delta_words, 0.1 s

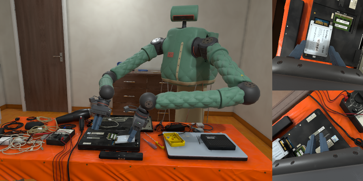R -213 449 1000, -24 85 -48, -89 0 46, 13. L -19 462 935, -40 91 3, 2 -2 100, 69. Camera 530, 1 23 97, 100 -2 0

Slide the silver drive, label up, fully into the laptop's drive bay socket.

R up 2 away 1 tipaway 0 L left 1 away 1 close 11
